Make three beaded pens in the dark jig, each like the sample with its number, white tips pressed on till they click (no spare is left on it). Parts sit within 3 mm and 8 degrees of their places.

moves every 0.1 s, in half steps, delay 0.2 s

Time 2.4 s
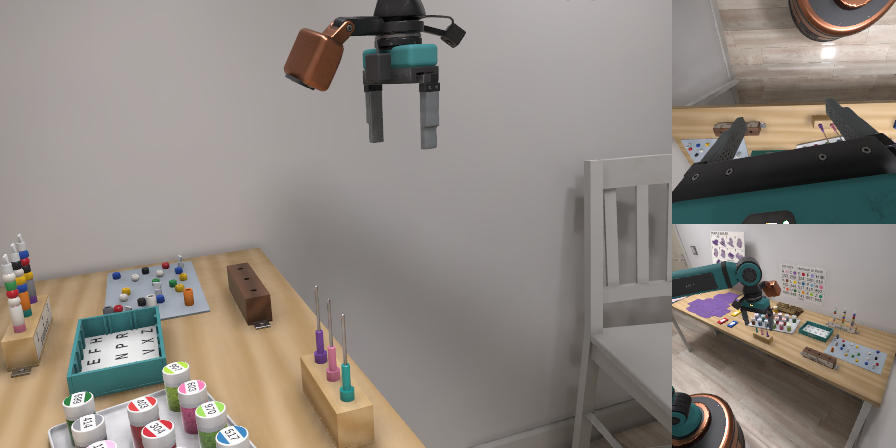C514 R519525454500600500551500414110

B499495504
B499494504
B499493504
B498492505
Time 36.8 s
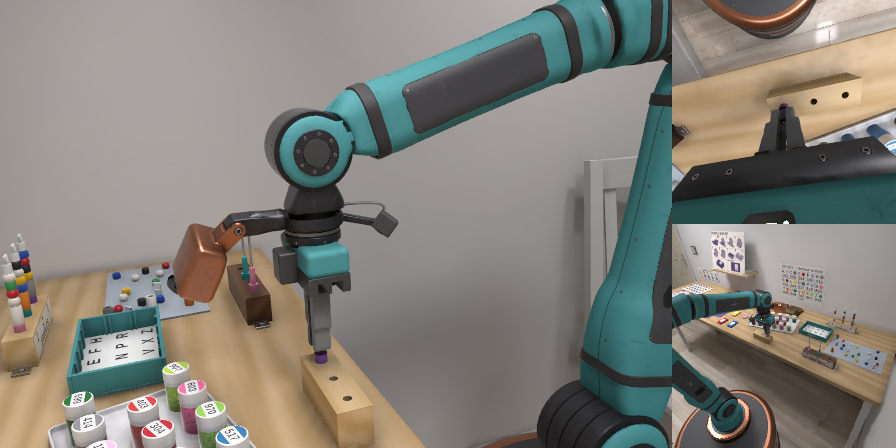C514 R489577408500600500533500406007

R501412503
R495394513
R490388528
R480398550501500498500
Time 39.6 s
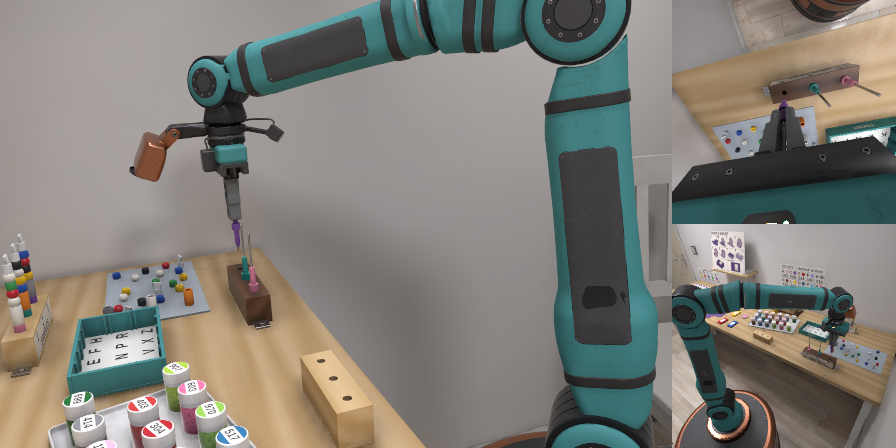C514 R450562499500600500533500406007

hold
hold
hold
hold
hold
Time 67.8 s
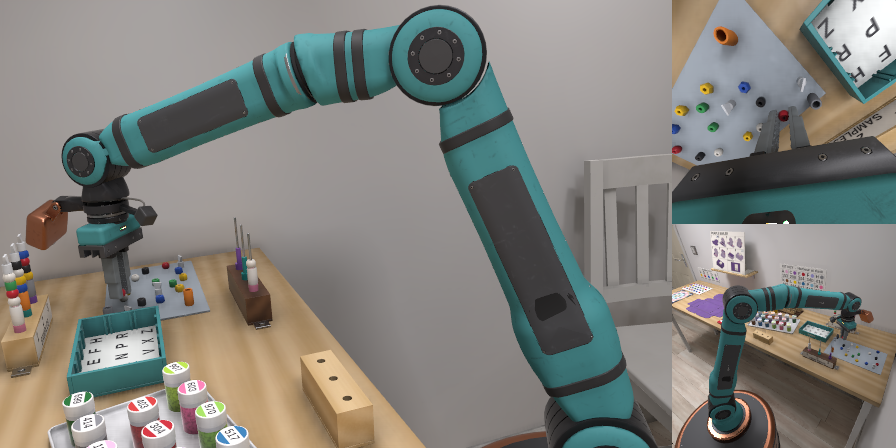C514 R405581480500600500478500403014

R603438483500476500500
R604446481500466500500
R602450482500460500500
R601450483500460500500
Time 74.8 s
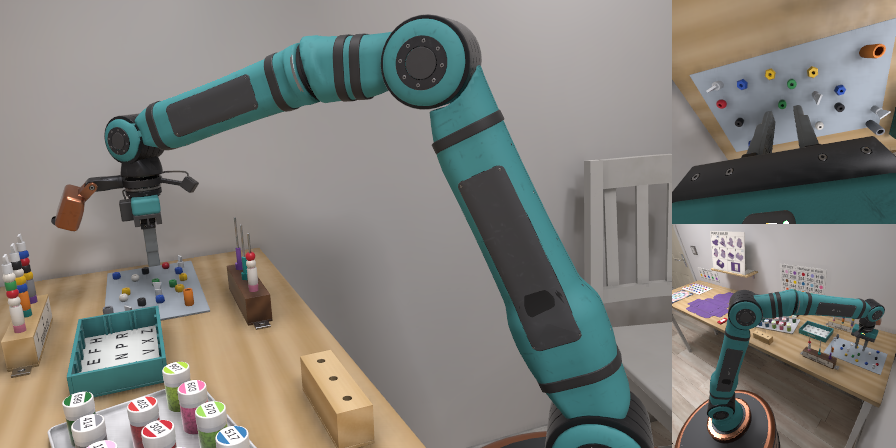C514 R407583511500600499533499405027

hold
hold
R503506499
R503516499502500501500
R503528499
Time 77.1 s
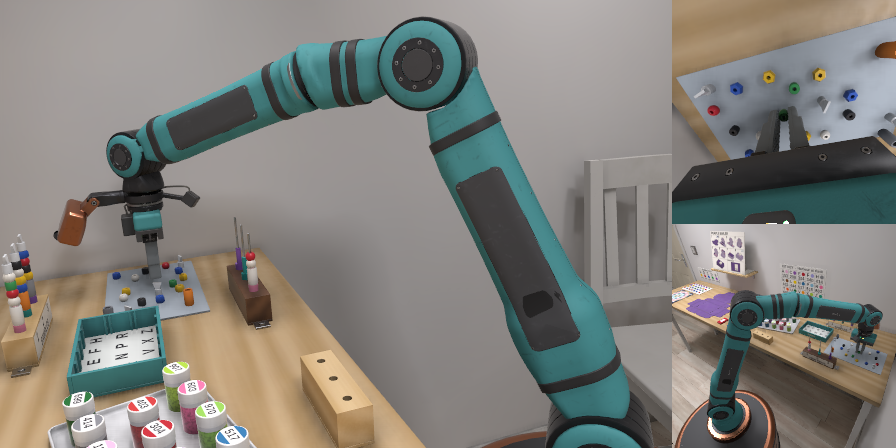C514 R409584510500600500533500405013

R583430438
R591442432
R594450429
R594452429
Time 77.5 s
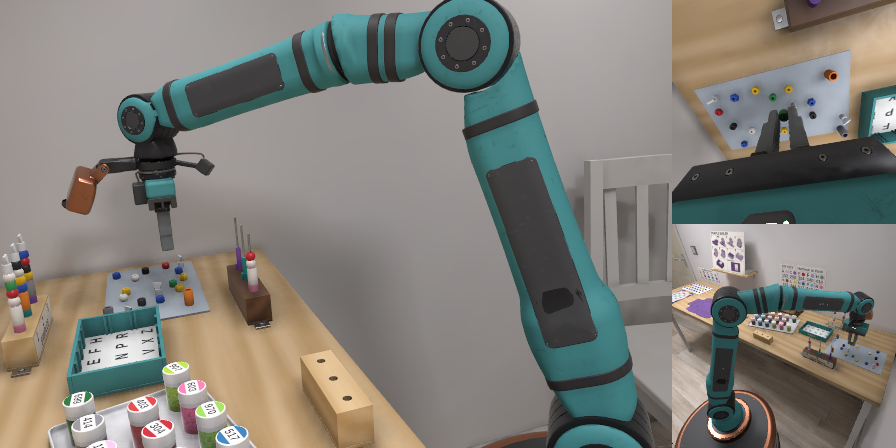C514 R422570500500600501533501405013

R594454429
R594454429
R594454429
R592456430
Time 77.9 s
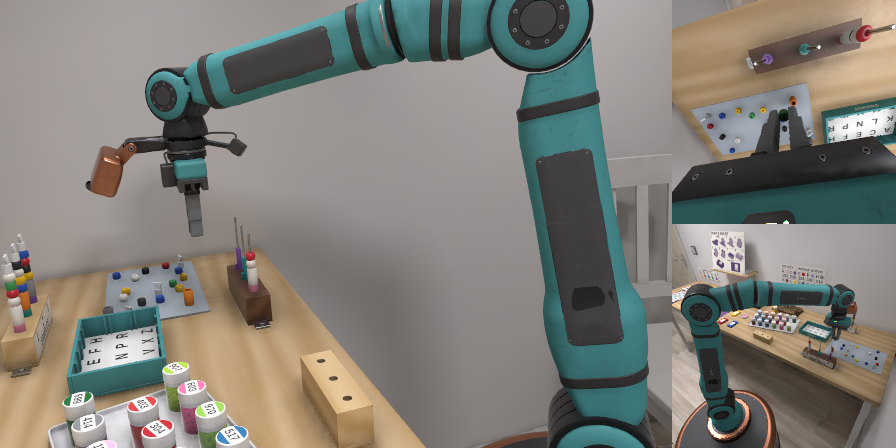C514 R439561487500600501533501406013

R583466438
R570480446
R548500464
R528512480
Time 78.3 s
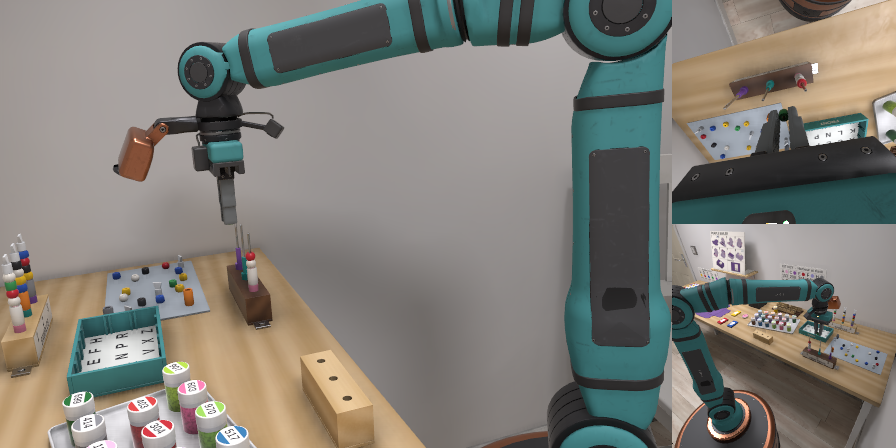C514 R456554474500600501533501405013

R511514491
hold
hold
hold
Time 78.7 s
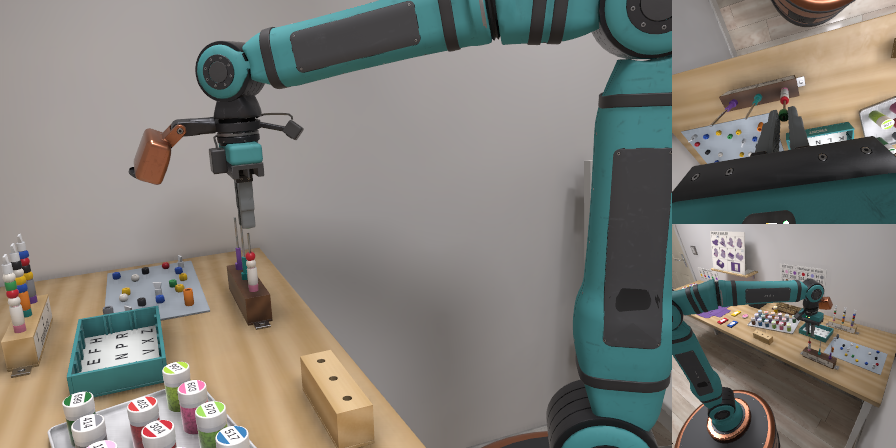C514 R460556470500600500533500405013

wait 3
R502498501
R502502501
R502506501
R502508501
R503508499499498502500
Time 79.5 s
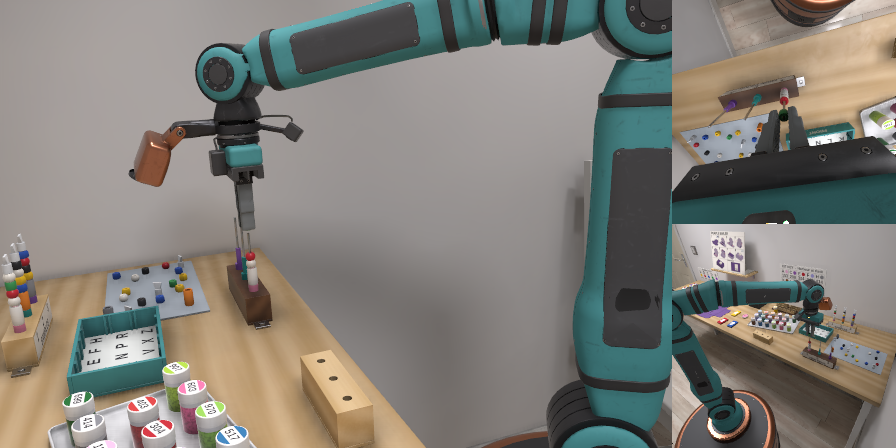C514 R460557470500600500533500405013

R504508499
R504510499
R502510501
R502510501
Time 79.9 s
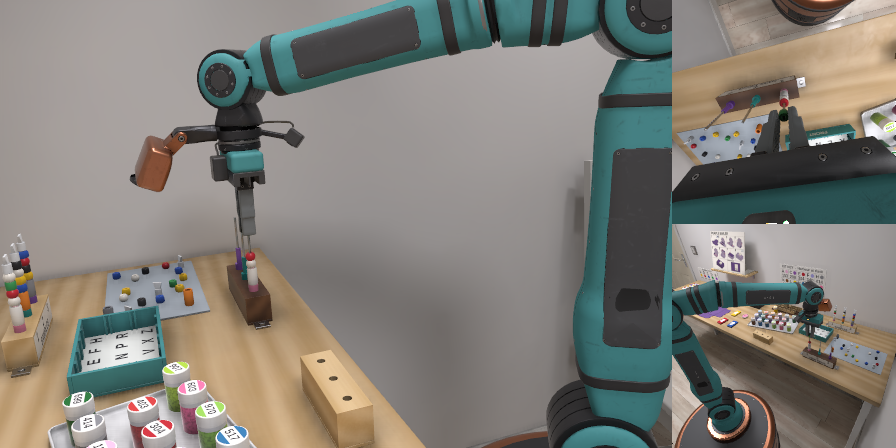C514 R460559470499600500533500406013

R502508501
R503508499
R503510499
R503510499
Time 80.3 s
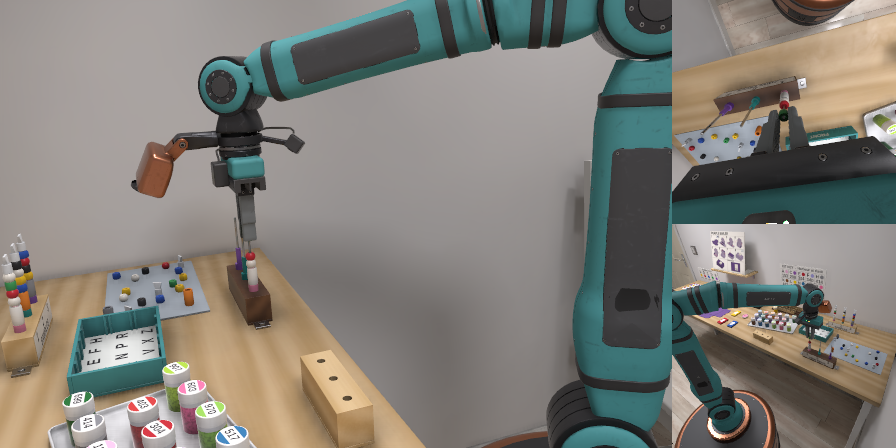C514 R460561470499600500533500406013

R503510499
R503510499
R502510501
R502508501
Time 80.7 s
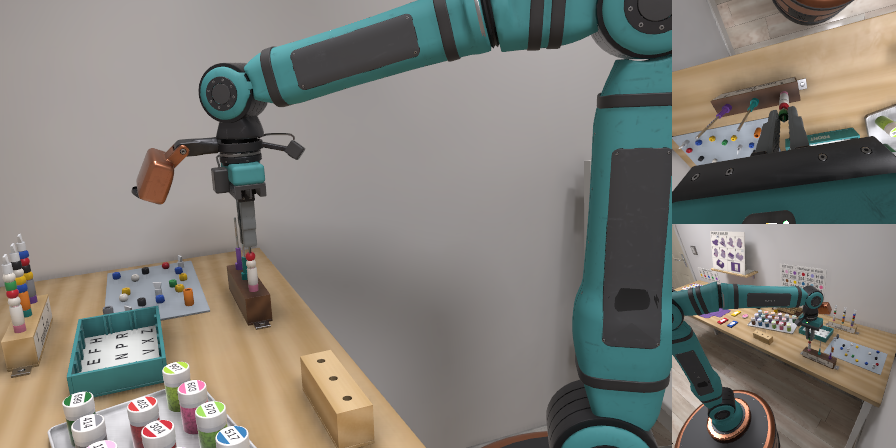C514 R460564470499600500533500406013

R502508501
R503506499
hold
R504500499500500500514
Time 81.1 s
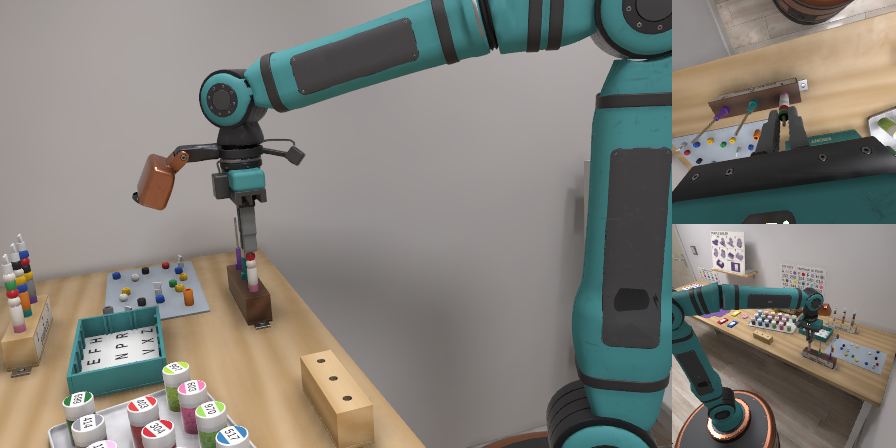C514 R460566470499600500533500406013

hold
hold
hold
hold
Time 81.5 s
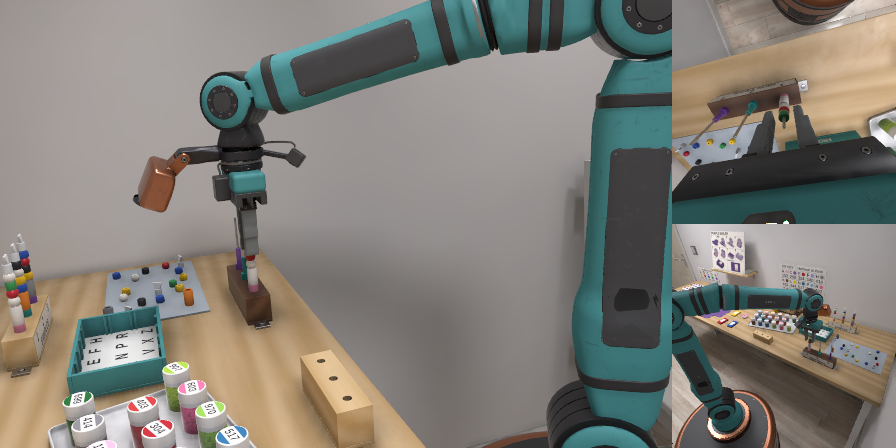C514 R460566470500600500533500406027

hold
R502482501
R502462501500502500500
R497434503
R488416509
R468422525
R448444541
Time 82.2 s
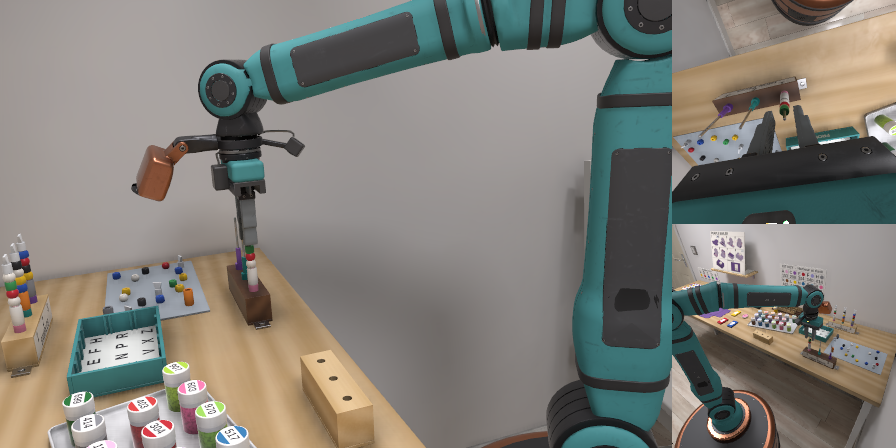C514 R460558471500600500533500405027

R428484556
R417518564
R413542567
R413550568
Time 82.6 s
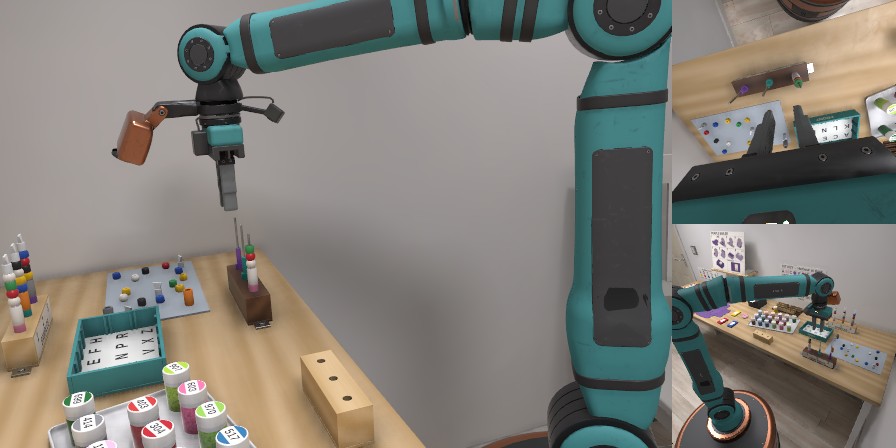C514 R449550479500600500533500405027

R416552566
R416554566
R415554564
R414554566
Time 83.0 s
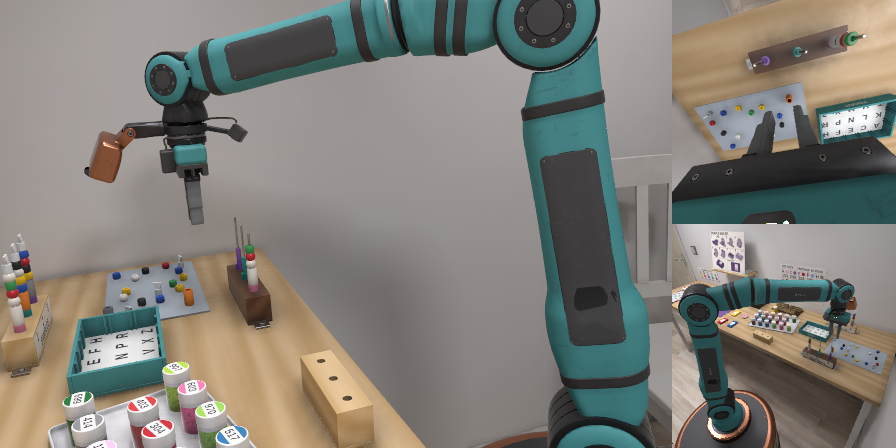C514 R432560492500600500533500405027

R416554566
R416554566
R417552564
R419550563
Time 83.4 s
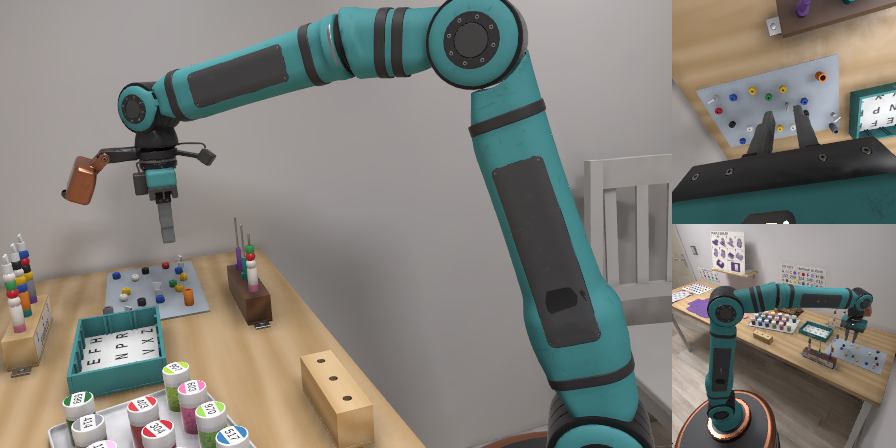C514 R415571504500600500533500405027

R428546556
R439538547
R457526532
R473516523
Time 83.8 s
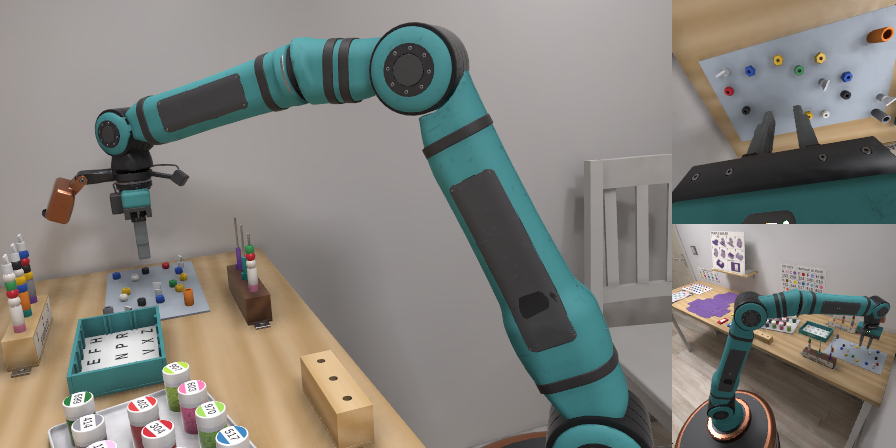C514 R400581516500600500532500405027

R488506511
R496500505
hold
hold
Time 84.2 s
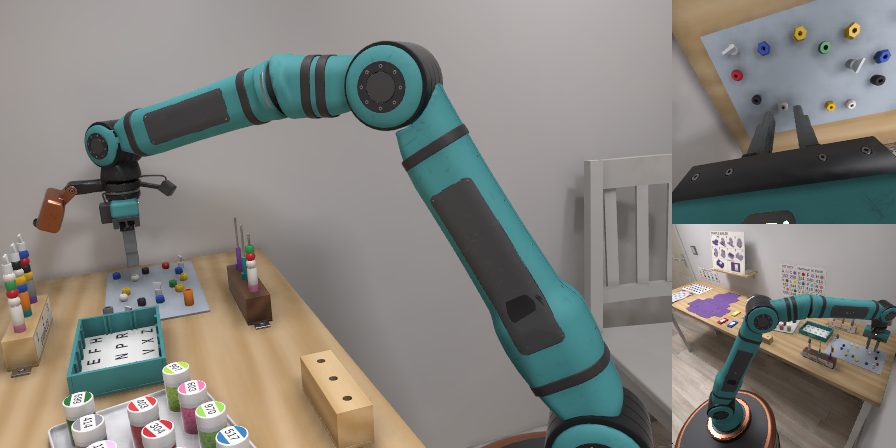C514 R394584520500600500533500405027

R503506499
R503518499
R503528499
R502532501
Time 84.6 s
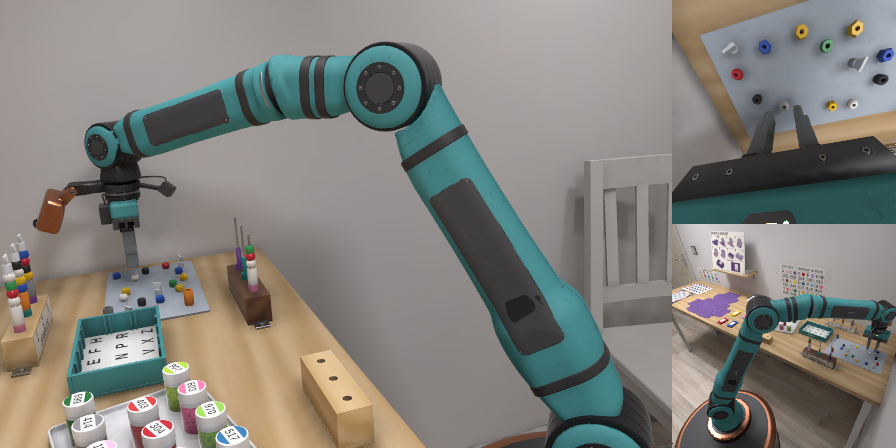C514 R394586520500600500533500405027

R502528501
R502520501
R503510499
hold
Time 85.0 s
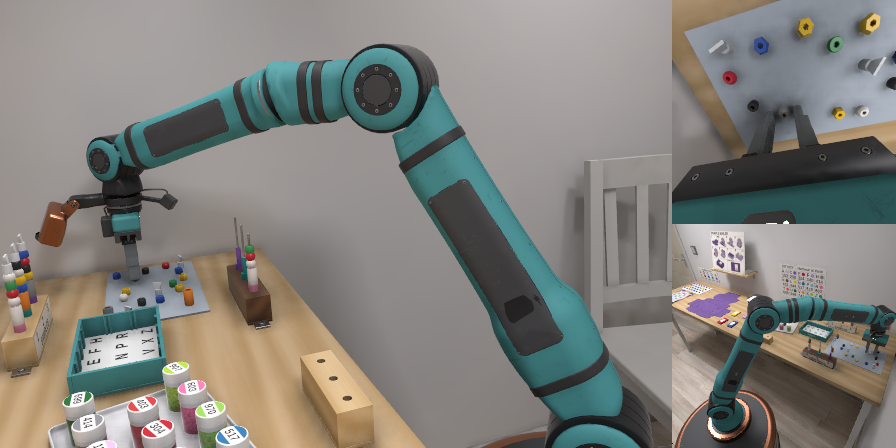C514 R394592520500600500533500405027

hold
R502496501500500500473
hold
hold
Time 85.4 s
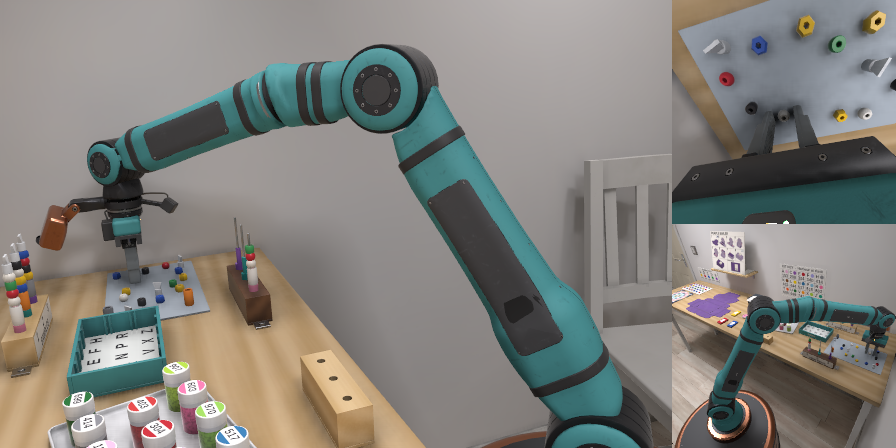C514 R394592520500600500533500405024

hold
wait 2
R511488493
R522478484
R545462467
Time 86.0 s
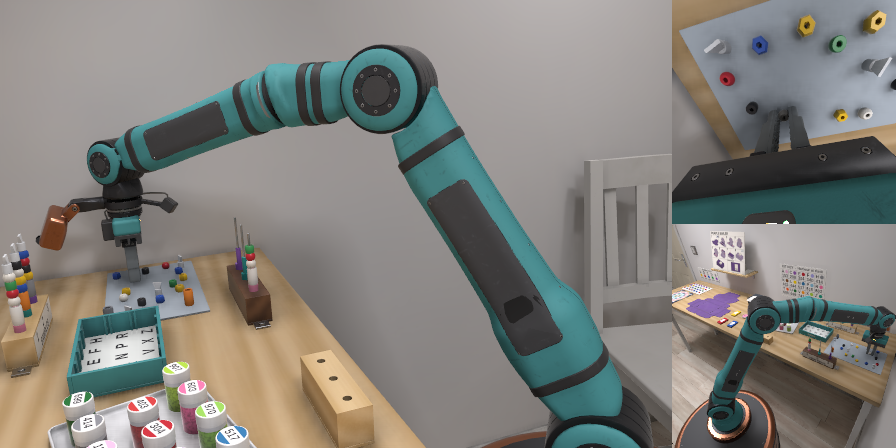C514 R395592520500600500533500405014

R565450453
R582442441
R588440435
R591440434
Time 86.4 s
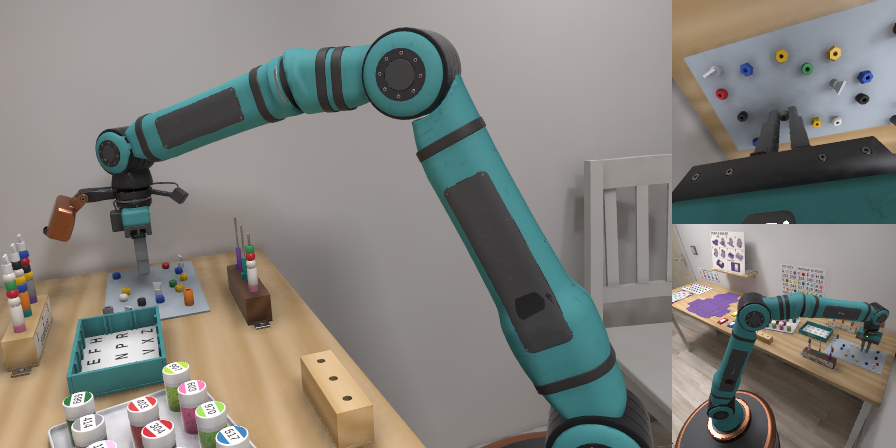C514 R405584512499600500533501406014

R591438434
R590436434
R590436434
R593438433
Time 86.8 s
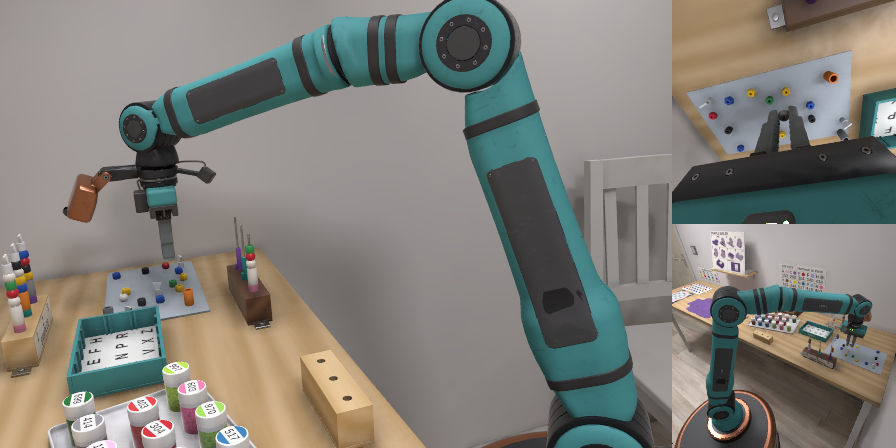C514 R422573499499600500533501405014

R592438435
R590438434
R590438434
R590442434
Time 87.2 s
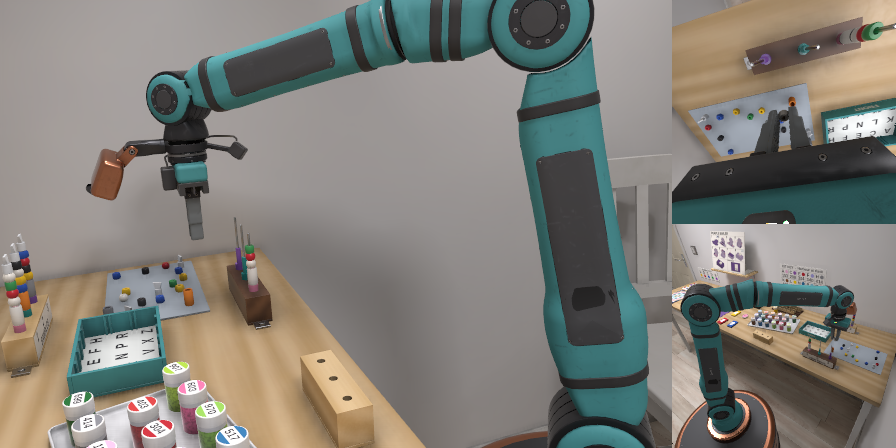C514 R439561486499600500533501405014

R590448436
R576470444
R562492454
R539514471
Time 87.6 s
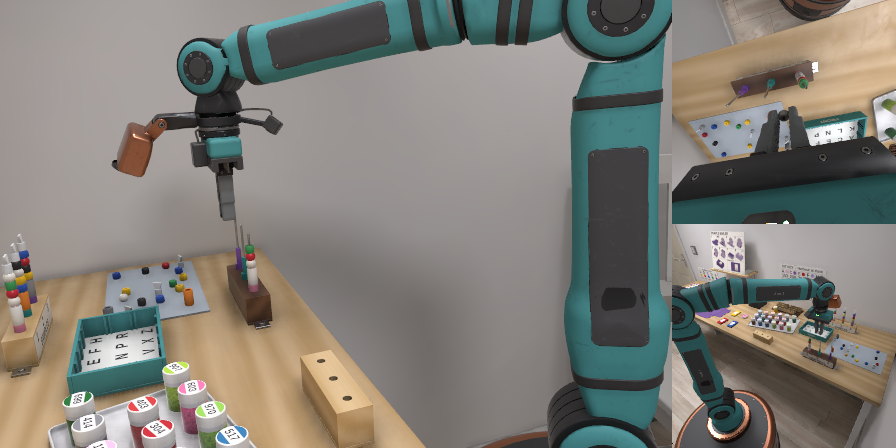C514 R455552474499600501533501405014

R522520484
R510518495
hold
hold
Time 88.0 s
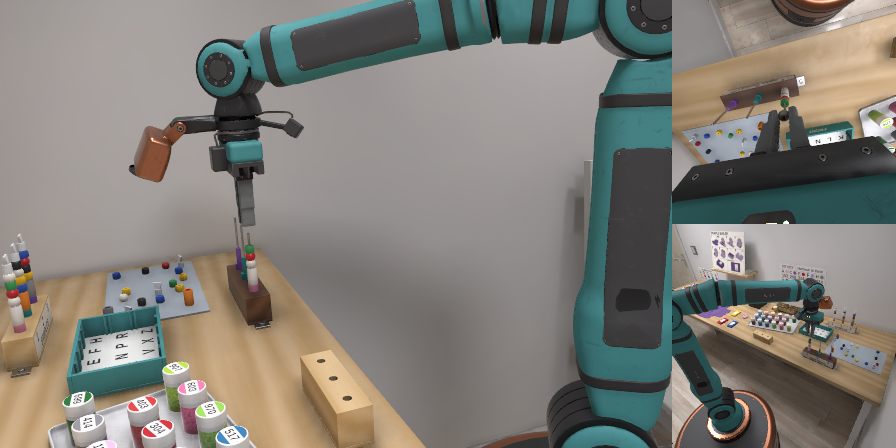C514 R460556470500600500533500405014

hold
R502498501500498500500
hold
hold
R503496499
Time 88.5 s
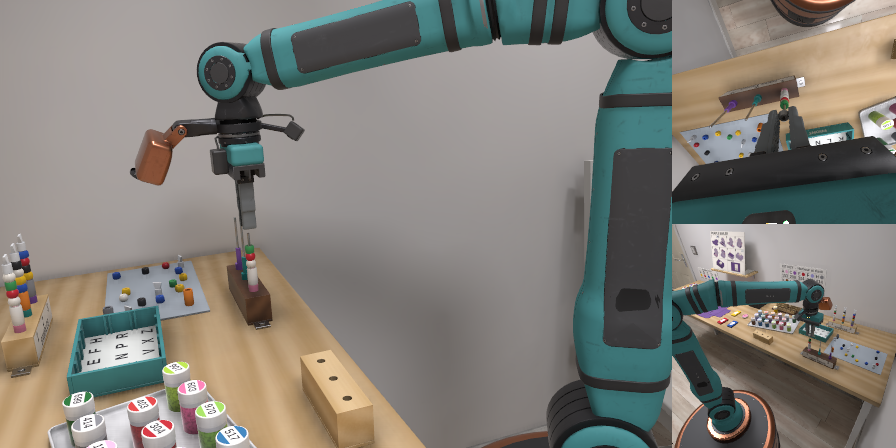C514 R460556470500600500533500406014

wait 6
R503500499
R503502499
R501504498
R502506501
R502508501
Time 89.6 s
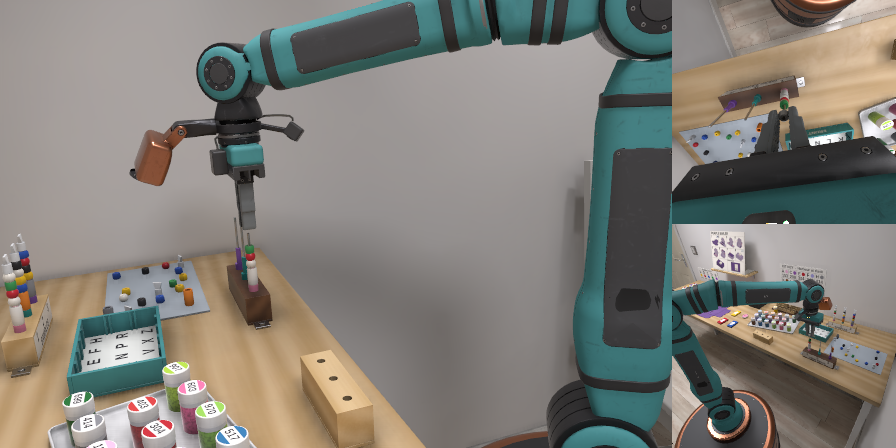C514 R460556470500600500533500406014

R503510499
R503508499
R503508499
R502508501
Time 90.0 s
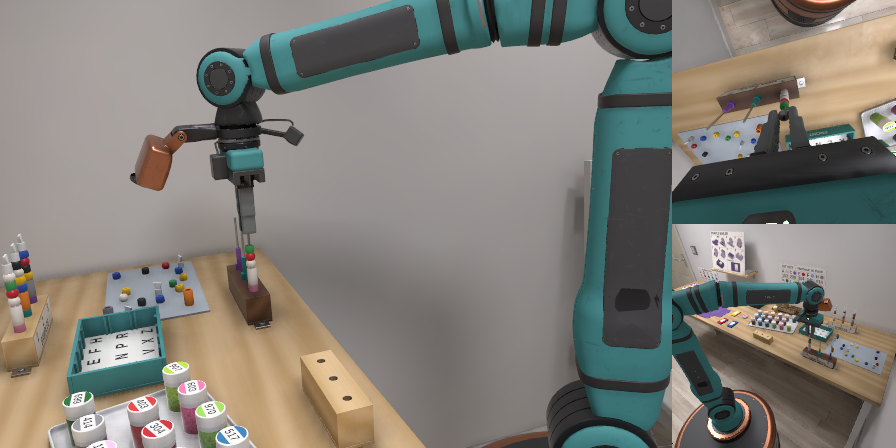C514 R460559470500600500533500406014

R502508501
R502508501
R504508499
R503510499
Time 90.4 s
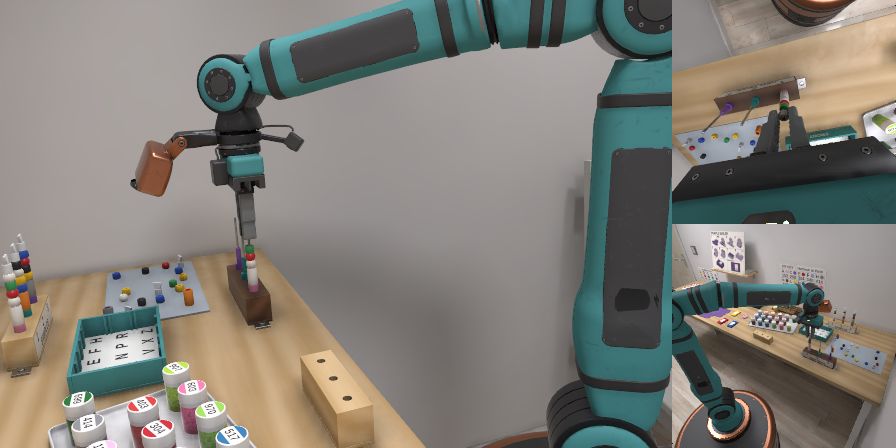C514 R460560470500600500533500406014

R503508499
R503506499
hold
R502500501500500500513
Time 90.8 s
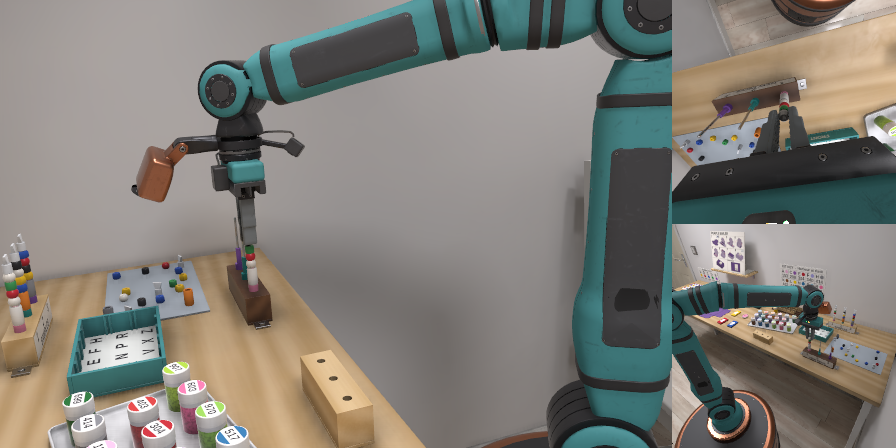C514 R460563470500600500533500406014

R502498501
hold
hold
hold
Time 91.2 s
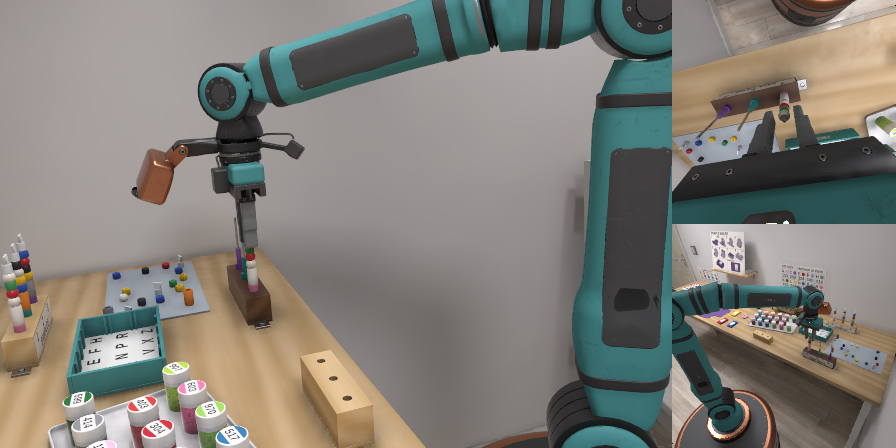C514 R460563470500600500533500406027

hold
R503482499
R500466500500502500500
R489452507499506502500
R471454515499514502500
R447480526500524500500
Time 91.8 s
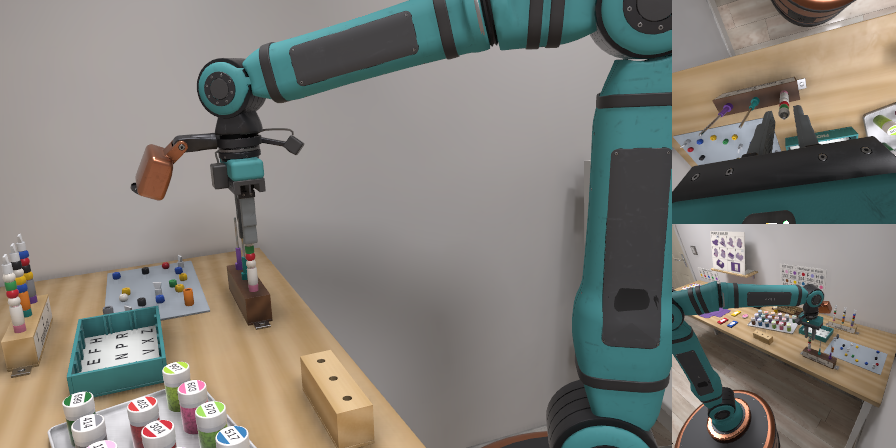C514 R460559470500600500533500406027

R429516535500534500500
R418550539500544500500
R417568539500550500500
R421578537500550500500
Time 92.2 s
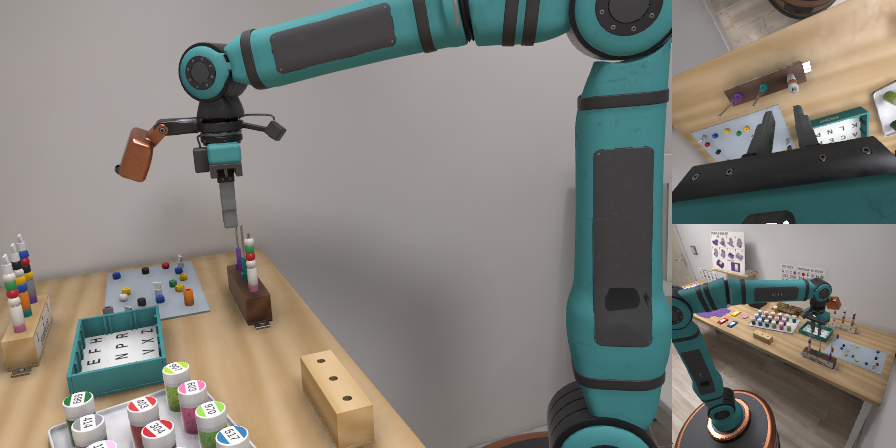C514 R449558476500600500516500401027

R429582536500546500500
R445580527502534502500
R462572519502520502500
R479554510
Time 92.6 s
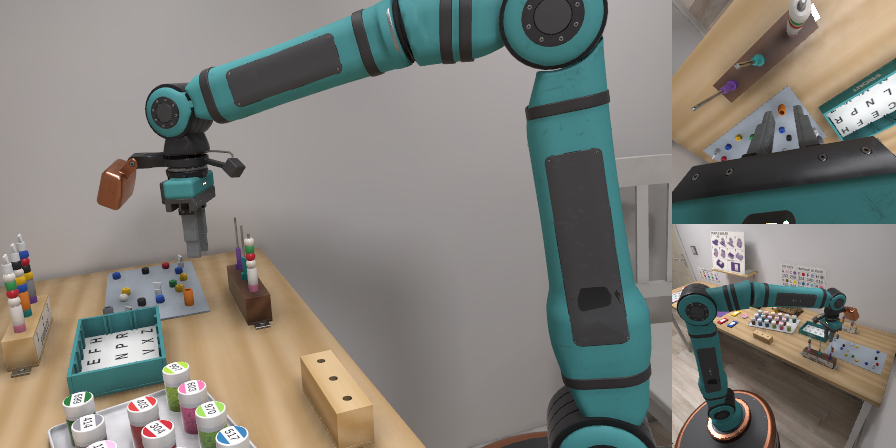C514 R434573483501600499484499401027

R491538504
R498518500
R502506500500500500500
hold
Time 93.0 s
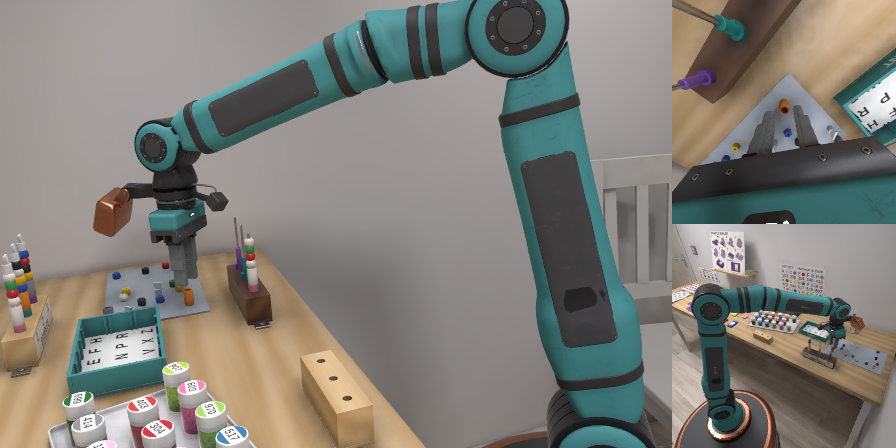C514 R429584484500600500478500402027

hold
hold
R502504500
R502514500
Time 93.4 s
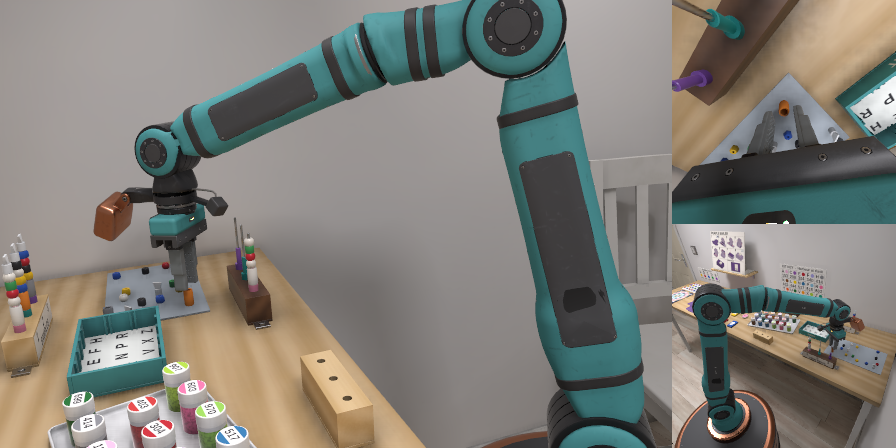C514 R429584485500600500478500402027

R502524500
R502528500
R502524500
R502516500
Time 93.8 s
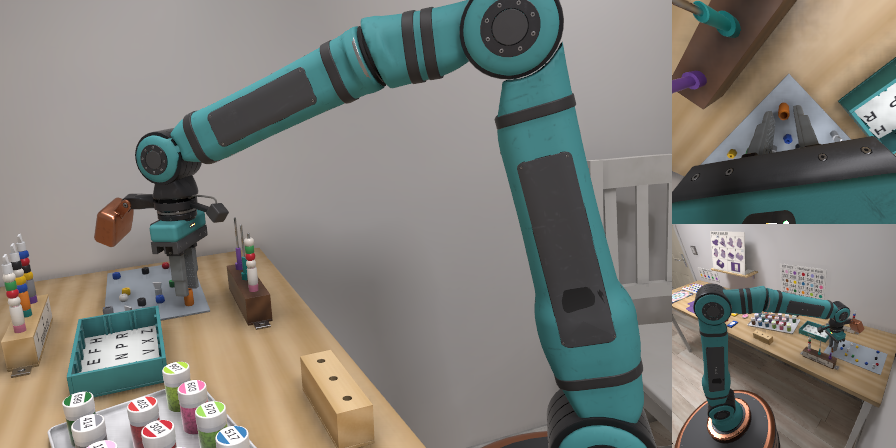C514 R429588485500600500478500402027

R502506500
hold
hold
R502498500500500502483
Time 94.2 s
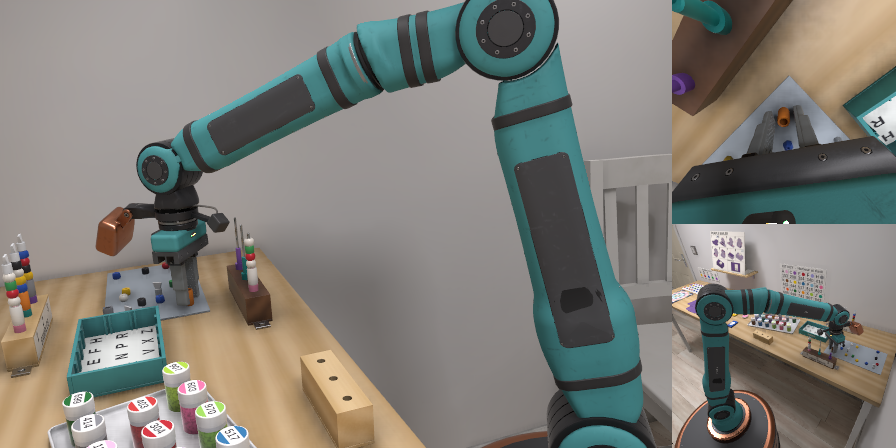C514 R429591484500600500478500402027

hold
hold
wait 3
R504480501
R504462501
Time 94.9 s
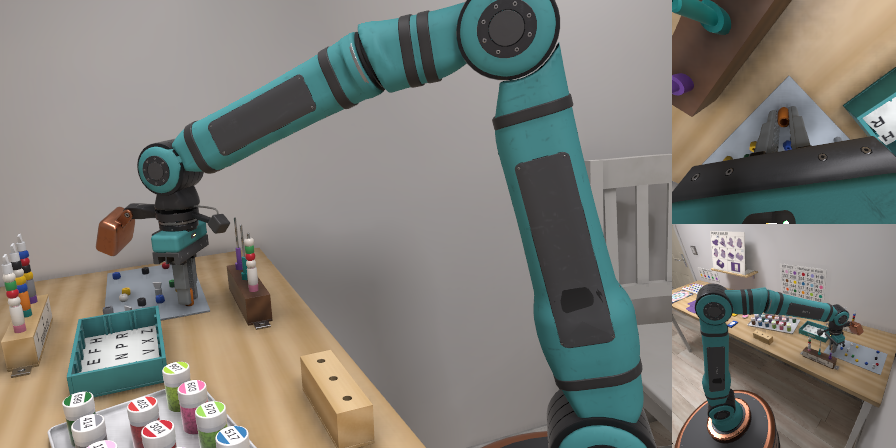C514 R429591484500600500478500402015

R506432501500490500500
R508412498500478500500
R514400499500466500500
R522398499500462500500
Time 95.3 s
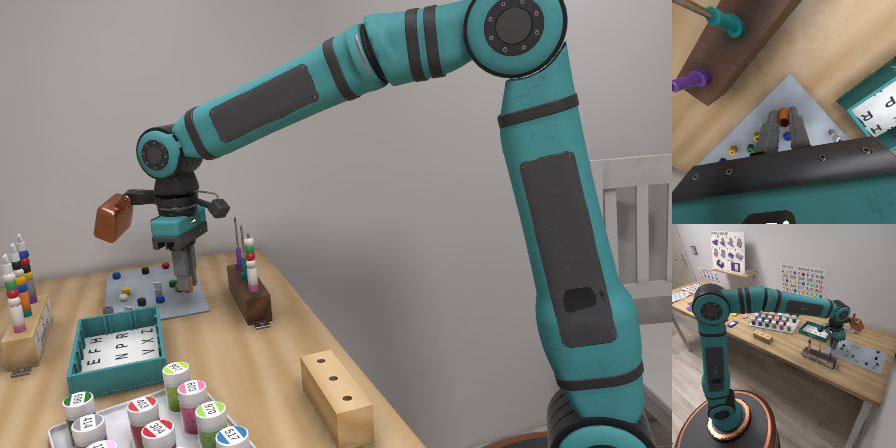C514 R430581485500600500484500401015

R532404501500458500500
R544414499500458500500
R564426499500458500500
R581442499500462500500
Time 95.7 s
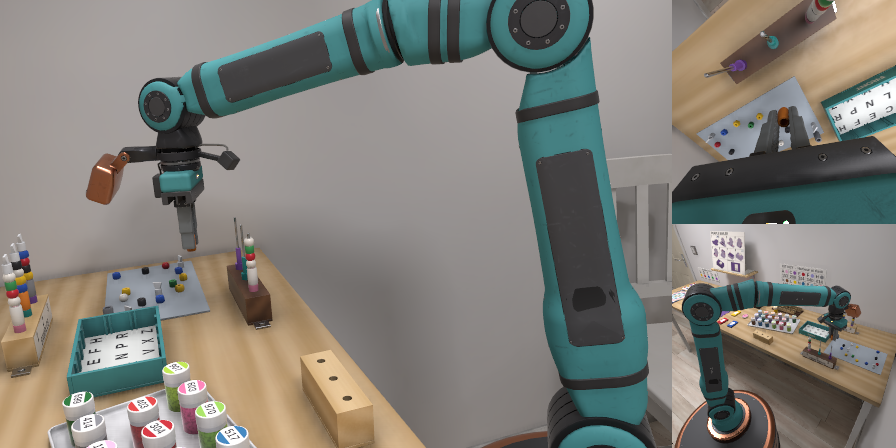C514 R435563485499600500511500401015

R587458500500470500500
R581472500498482500500
R561490500499492498500
R540502499
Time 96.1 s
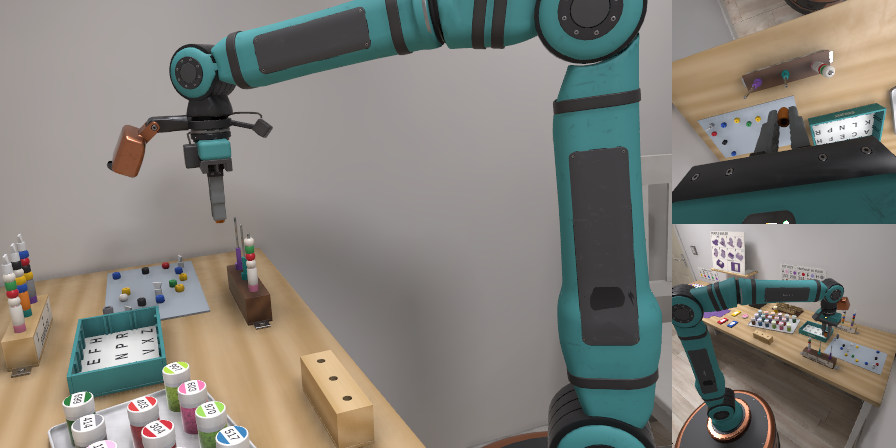C514 R450554484499600500532500405015

R522506499
hold
hold
hold
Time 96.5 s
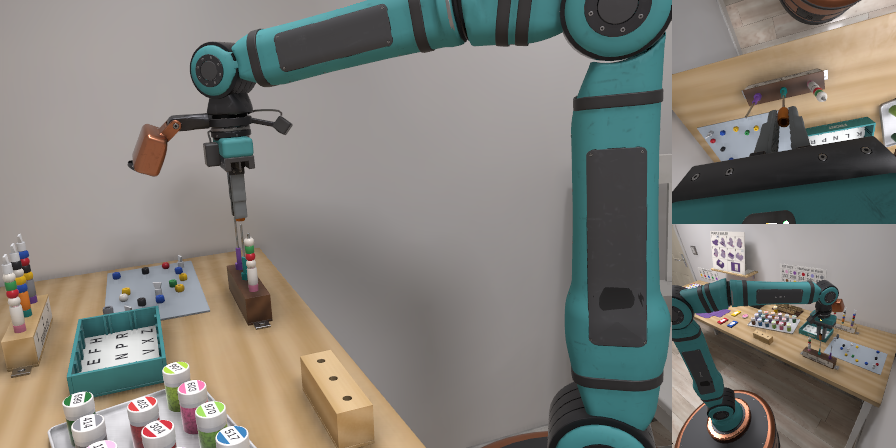C514 R455555484500600500532500405015

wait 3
R502510501
R500522500
R500534500
R502540501
R502540501
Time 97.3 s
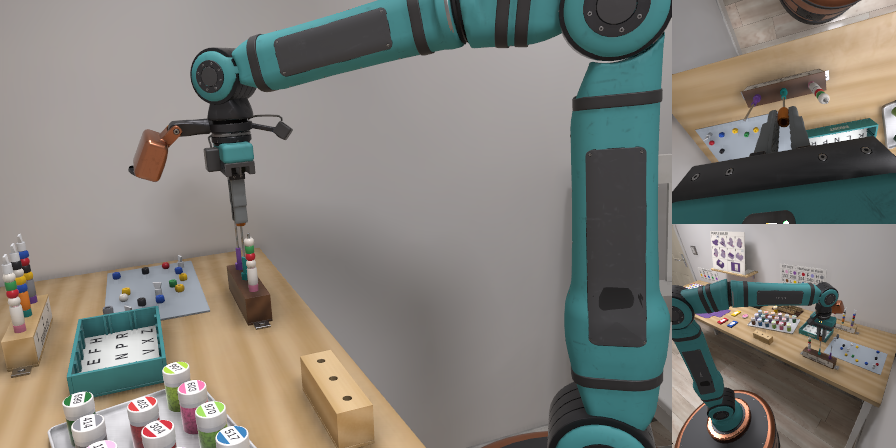C514 R455559484500600500532499405015

R502538501
R503534499
R503528499
R503522499
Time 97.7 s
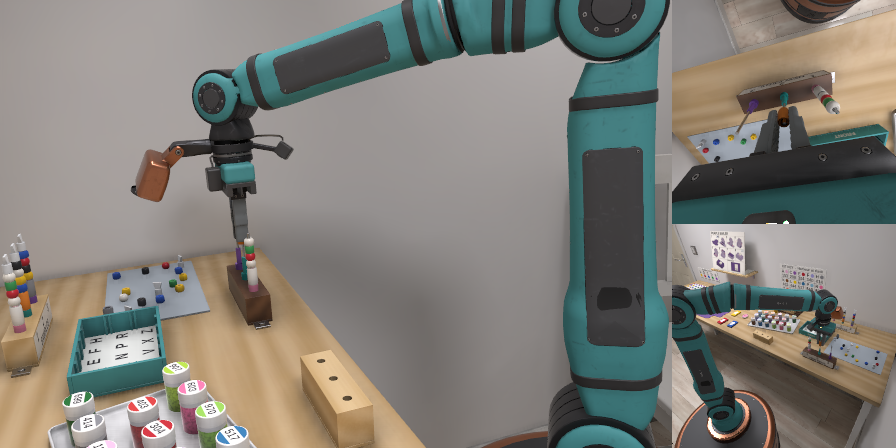C514 R455567484500600500532499405015

R502518501
R502514501
R502510501
R504504499
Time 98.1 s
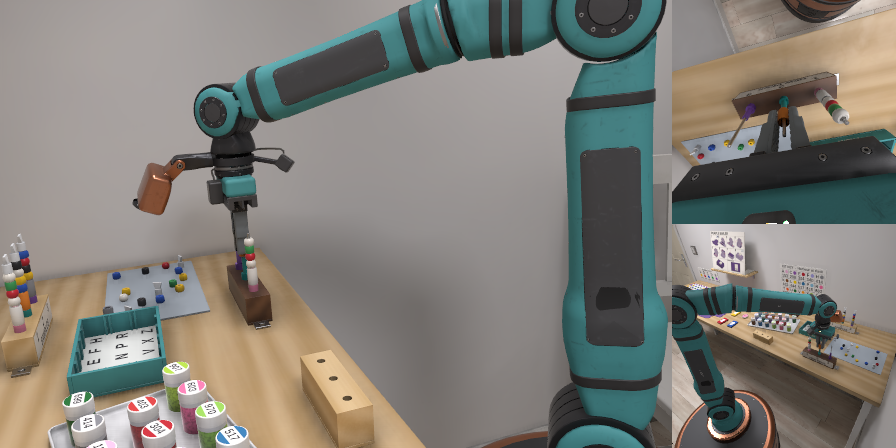C514 R455571484500600500532499405015

R504500499
hold
hold
R503508499
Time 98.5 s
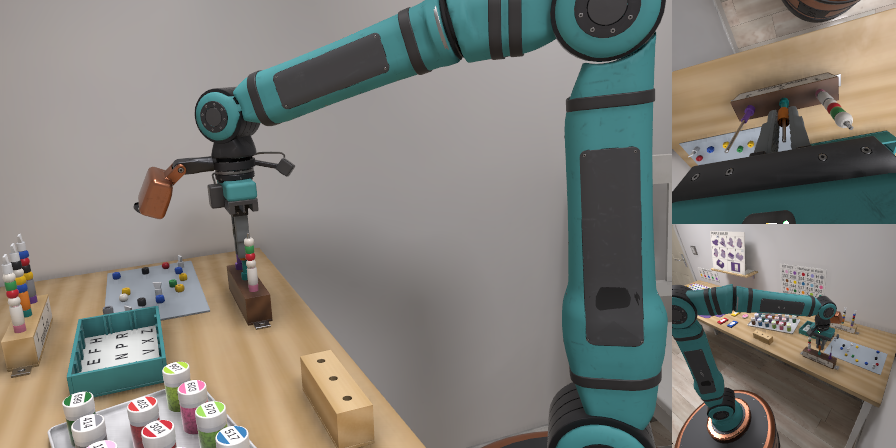C514 R455572484500600500532500405015

R503516499
R503522499
R502522501
R502518501
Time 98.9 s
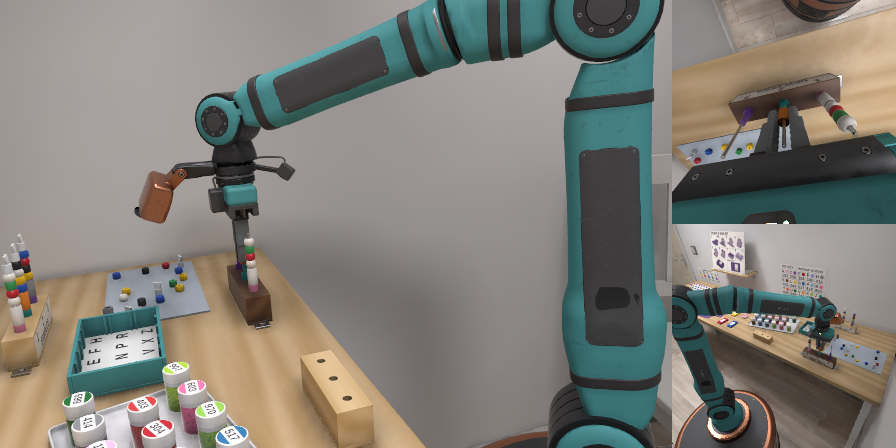C514 R455575484500600500532499405015

R502514501
hold
R503500499502498501512
hold
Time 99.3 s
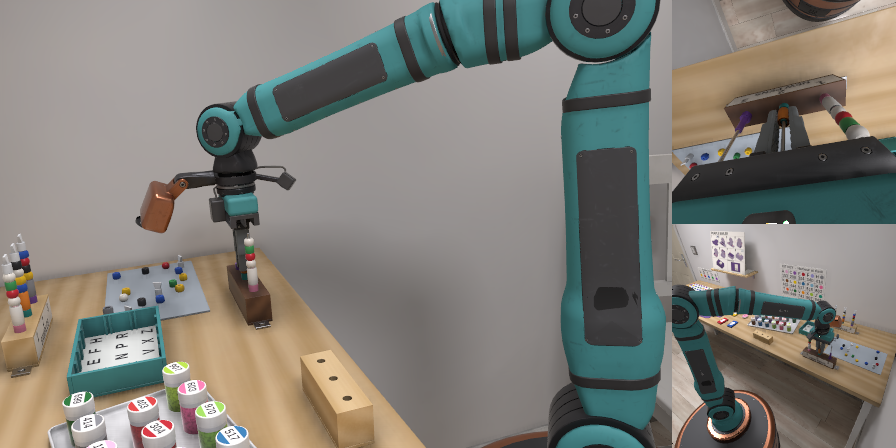C514 R455578484500600500532499405015

R503498499499500502500
hold
hold
hold
